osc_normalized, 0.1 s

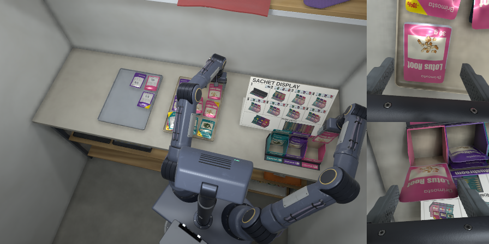R 593 -283 231, 7 3 -100, -38 93 0, 79. L 629 343 75, 0 0 -100, -42 91 0, 92. Base. Camera -139 -43 1305, 34 30 -89, 57 -82 -5

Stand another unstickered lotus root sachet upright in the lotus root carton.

[0.004, 0.001, -0.088, 0.012, 0.006, 0.000, -0.41, 0.042, 0.022, -0.079, 0.000, 0.000, 0.000, -0.57, 0.000, 0.000, 0.000]
